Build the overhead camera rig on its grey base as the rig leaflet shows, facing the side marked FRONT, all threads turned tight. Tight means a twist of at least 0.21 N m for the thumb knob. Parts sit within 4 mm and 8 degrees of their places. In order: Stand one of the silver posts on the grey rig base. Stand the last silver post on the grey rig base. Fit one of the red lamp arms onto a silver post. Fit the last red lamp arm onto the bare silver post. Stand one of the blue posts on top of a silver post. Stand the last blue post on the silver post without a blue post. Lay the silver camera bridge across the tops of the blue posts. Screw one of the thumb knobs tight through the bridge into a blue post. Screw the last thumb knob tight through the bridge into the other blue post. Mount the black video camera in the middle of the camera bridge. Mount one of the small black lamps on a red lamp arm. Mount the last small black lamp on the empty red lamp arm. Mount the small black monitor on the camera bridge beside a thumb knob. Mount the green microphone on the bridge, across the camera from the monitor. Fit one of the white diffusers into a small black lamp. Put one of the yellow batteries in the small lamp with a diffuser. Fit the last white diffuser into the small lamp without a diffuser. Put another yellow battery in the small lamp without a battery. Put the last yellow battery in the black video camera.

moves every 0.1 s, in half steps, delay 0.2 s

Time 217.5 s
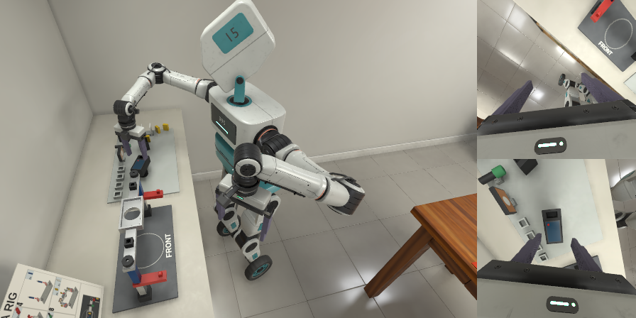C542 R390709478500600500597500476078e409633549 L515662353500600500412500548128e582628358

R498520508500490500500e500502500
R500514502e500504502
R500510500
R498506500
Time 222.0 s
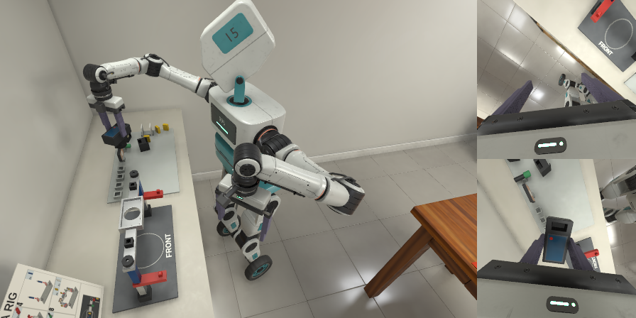C542 R380664465501600501596500470058e411615530 L515662353500600500412500548128e582628358

R494480492e505492484
Re502498496
hold
hold
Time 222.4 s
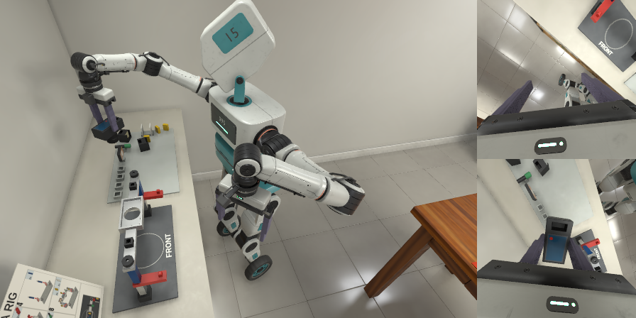C542 R378654460500600501593500464058e413611522 L515662353500600500412500548128e582628358

B499500501
B499500507
B500500518
B501500531
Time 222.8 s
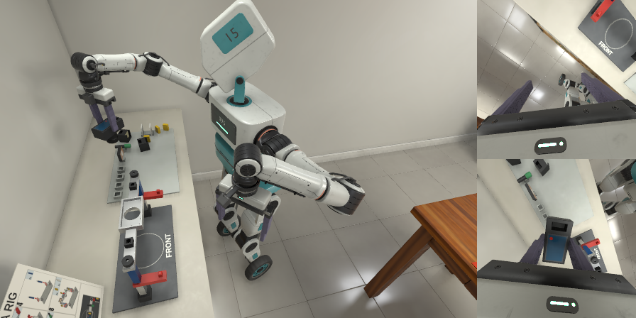C542 R378655460500600501594500465058e413611522 L515662353500600500412500548128e582628358

R502498494 L502502498 B500500544
B500500554
L504500500 B500500562
B500500568
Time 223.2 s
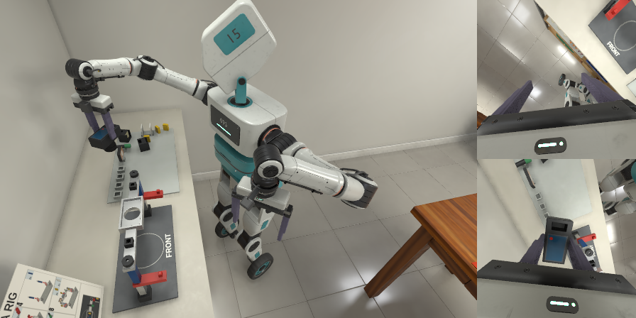C542 R381655444500600501597500475058e410611511 L529662353500600500407500538128e593628364

L502500500 B500500572
R502496498 B500500573
B500500572
B500500569
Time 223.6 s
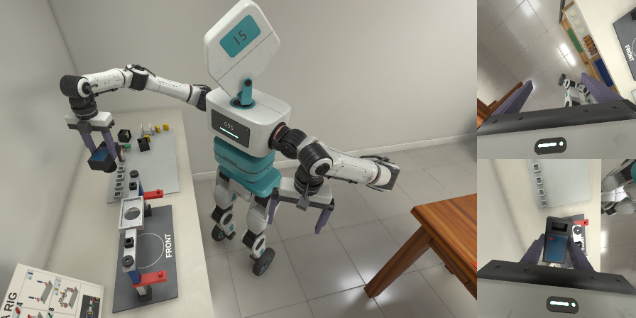C542 R393655414500600501600500496058e407611486 L557662357500600500402500517128e616629380

B500500564
B500500556
R499496502 B500500546
R498498503 B500500534
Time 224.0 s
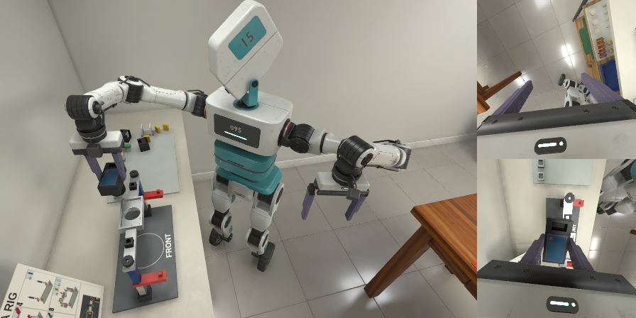C542 R411655388499600501599501517058e409611461 L583662366500600500400500497128e636629402

L497498501 B500500522
R496498502 B500500509
L498500499
hold
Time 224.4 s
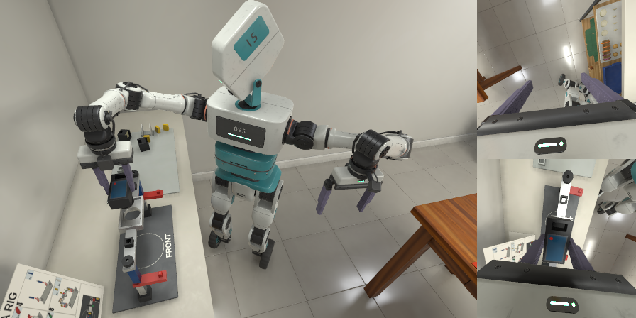C542 R420655378499600501596501526058e412611448 L593662372500600500401500487128e644629415

hold
R502496501
hold
hold
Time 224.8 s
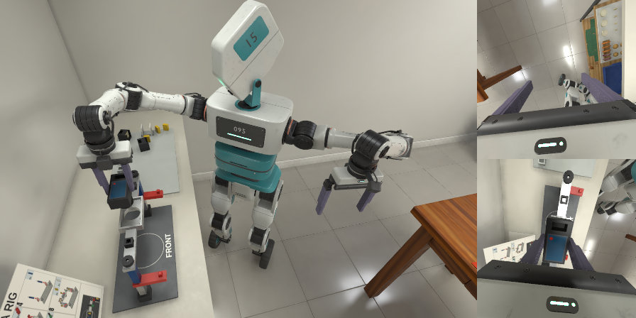C542 R419655378499600501597500526058e412611448 L593662372500600500401500487128e644628415

R499504502
R497510501498502499500
R497514501
R500514500
R500510500
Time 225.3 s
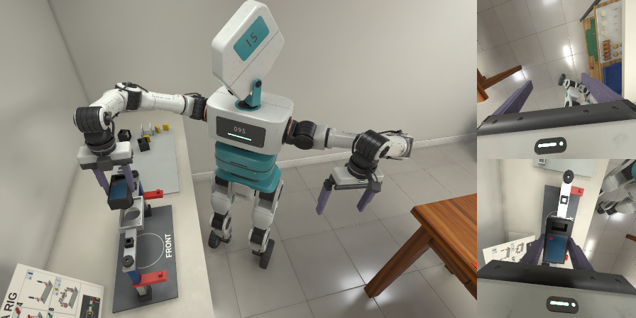C542 R419656378499600501597500526058e411612449 L593662372500600500401500487128e644628415

R500504500
R502502501
hold
R500500500
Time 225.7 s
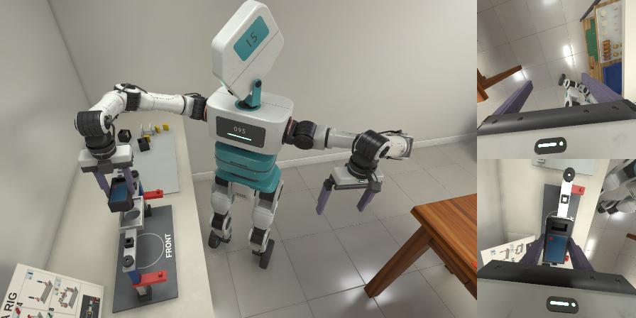C542 R419659378500600500597500525058e410613449 L593662372500600500401500487128e644628415

hold
hold
hold
hold
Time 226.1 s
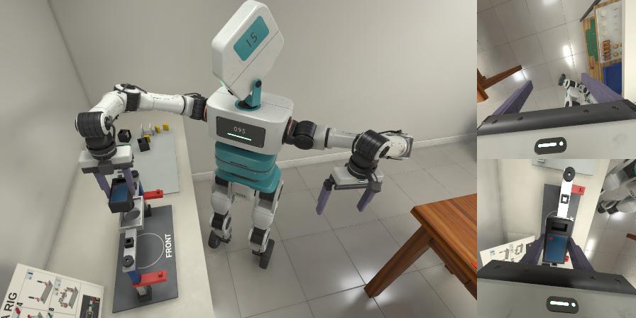C542 R419659378500600500597500525058e409613449 L593662372500600500401500487128e644628415

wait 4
R513506494
R522516488502498501500
R518518491
R508514496
R502514501
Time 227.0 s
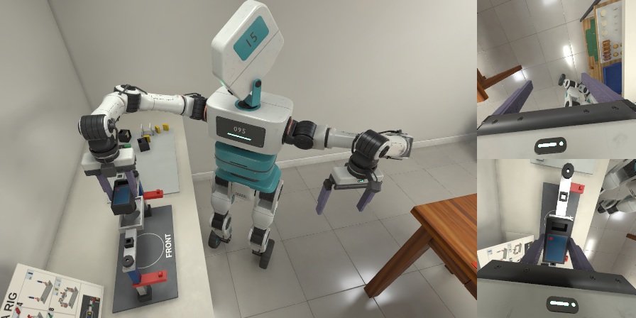C542 R421662377499600501597500526058e410614448 L593662372500600500401500487128e644628415

R499514502
R500512500
R502510501
R502506501
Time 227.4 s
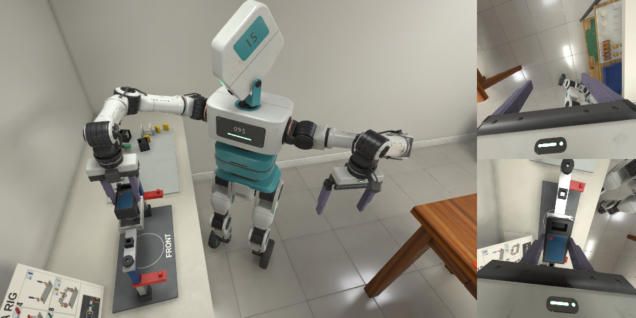C542 R422665376499600501597500526058e410615447 L593662372500600500401500487128e644628415

R500500500
hold
hold
R502500501497500501500
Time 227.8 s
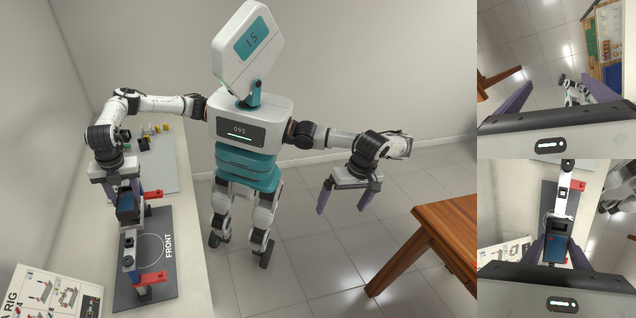C542 R422667376499600501597500526058e409616448 L593662372500600500401500487128e644628415

R502506501495500504500
R502510501494500506500
R500514500495500504500
R500514500498500503500
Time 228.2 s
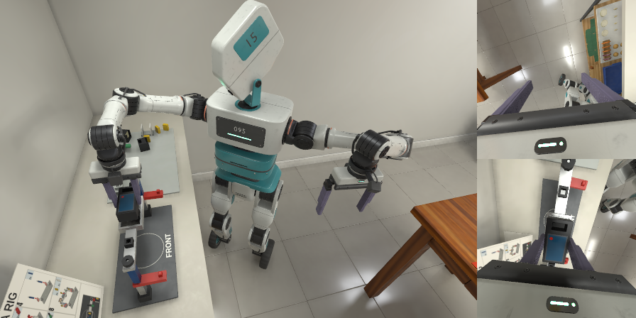C542 R422669376497600499596503526058e408616449 L593662372500600500401500487128e644628415

R500514500498500503500
R500512500
R500508500
R502504504
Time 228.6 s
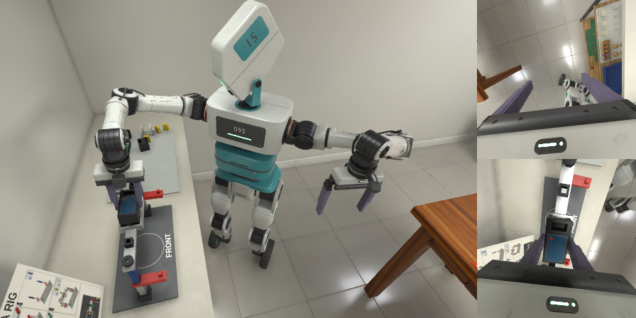C542 R422672376494600496596506526058e407617450 L593662372500600500401500487128e644628415

R503502507
R502502504502500497500
R502504501506500494500
R500508500507500493500
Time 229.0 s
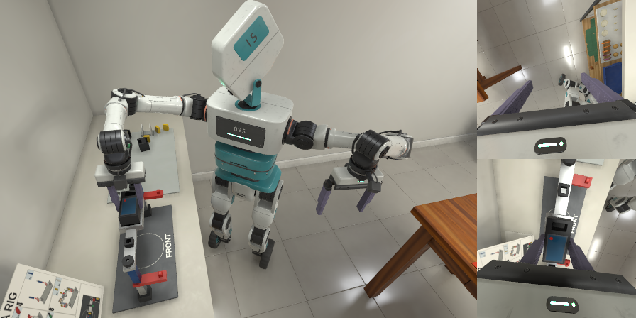C542 R422674377495600496596506526058e406618451 L593662372500600500401500487128e644628415

R498510499506500494500
R498508499
R498506499
R500502500
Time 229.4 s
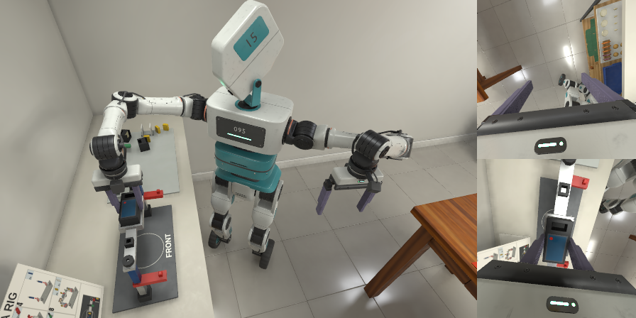C542 R422676376500600501597500526058e407620449 L593662372500600500401500487128e644628415

hold
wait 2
R500500500500500500518
hold
hold
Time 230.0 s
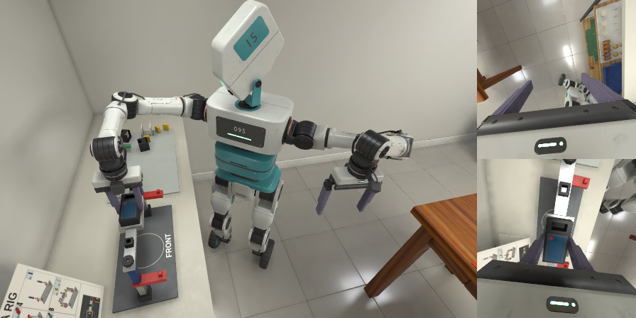C542 R422677376500600501597500526058e406620448 L593662372500600500401500487128e644628415

hold
hold
hold
R500490500
R500470500
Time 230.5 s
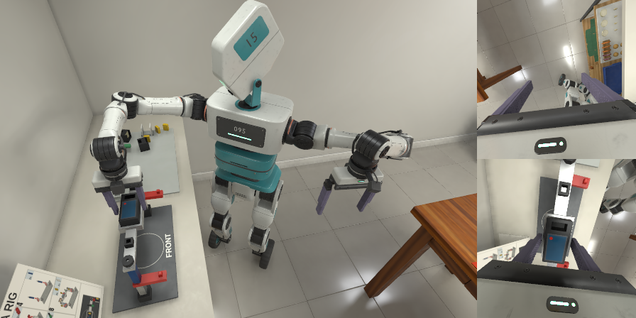C542 R422677376500600501597500526076e406620448 L593662372500600500401500487128e644628415

R493454507500504500500
R480448520500508500500
R459460540500516500500
R437482559500526500500
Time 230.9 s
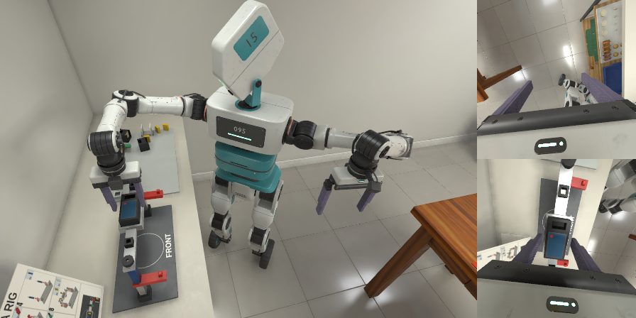C542 R421671377499600501597500525076e407618449 L593662372500600500401500487128e644628415

R421498572500532500500e456502574
R415504581501536498500e457504582
R416502583503536499500e462514578
R414502582502536501500e467520574
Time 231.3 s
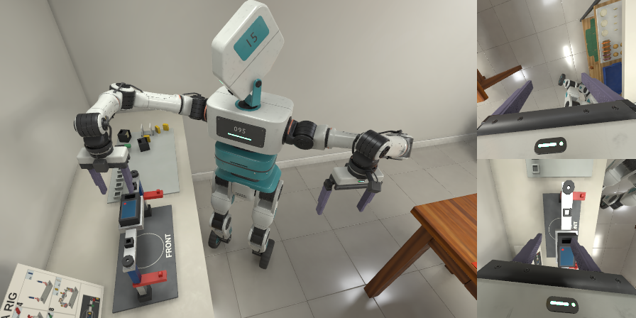C542 R409666389499600500600501507076e400617461 L593662372500600500401500487128e644628415

R414504582502536501500e472524575
R414504582500536500500e478520569
R424506572500532500500
R438510557502526501500
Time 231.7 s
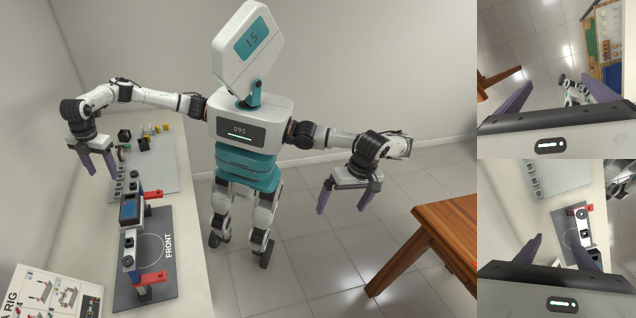C542 R389667407500600500598500479076e392621479 L593662372500600500401500487128e644628415

R459518540502518501500
R480526520502508501500
R493524507502502501500
hold
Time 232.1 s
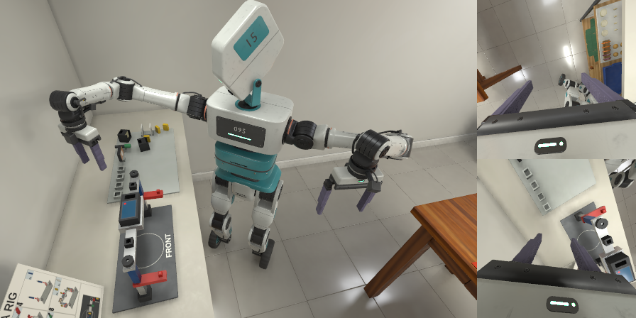C542 R376669420500600500591500459076e390626490 L593662372500600500401500487128e644628415

hold
hold
hold
B500500499
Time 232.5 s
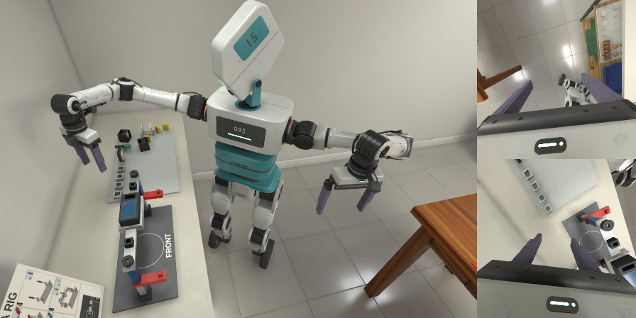C542 R375672421500600501591500458076e389627491 L593662372500600500401500487128e644628415

B500500492
B500500478
R499502502 L498500499 B500500463
R498502503 B500500450
R498500503500502500500 L497500501 B500500440
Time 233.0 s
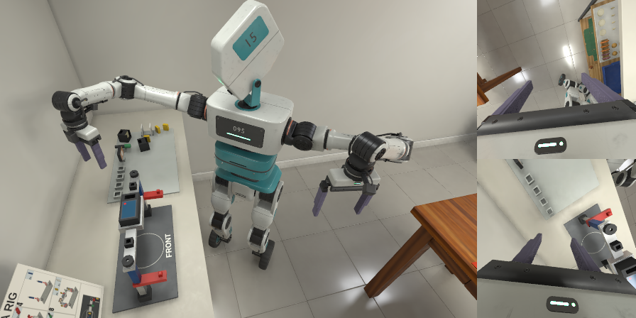C542 R372672428500600501589501454076e390627495 L588662369500600500400500492128e642628412

R499500502 B500500433
B500500431
L498498499 B500500433
B500500438
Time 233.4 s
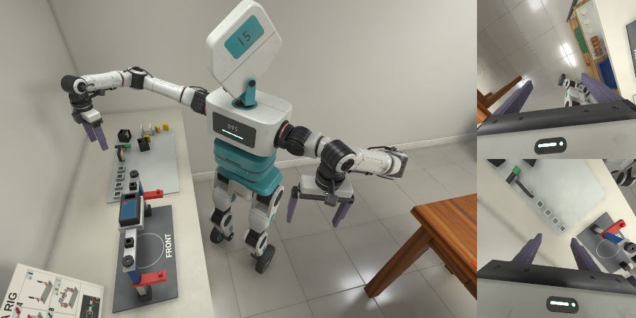C542 R364672459500600501578501438076e394627520 L565662359500600500401500511128e627628392

B500500446
L502502500 B500500458
B500500472
R500498498 L502500498 B500500488
